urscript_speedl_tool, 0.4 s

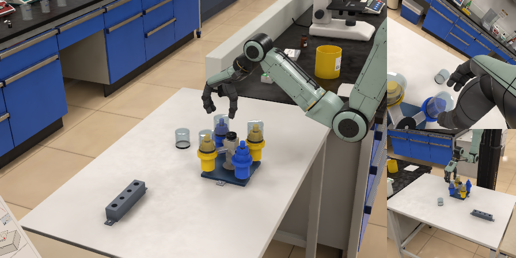R 64 746 1559, 0 100 0, -78 -1 63, 60, tips 20 15 149, 31 94 150, 8 95 150, -13 50 71. Base. Camera 1755, -1 46 89, 100 3 0

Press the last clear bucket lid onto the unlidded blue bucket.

speedl(in_tool([0.005, 0.101, -0.046, 0.00, 0.00, 0.00]), a=5)
rq_move(92)
set_thumb([0.000, -0.005, -0.001])
set_index([0.000, 0.010, 0.000])
set_middle([0.000, 0.006, 0.000])
set_ring([0.000, -0.004, 0.013])
set_base([0.000, 0.000, 0.000])
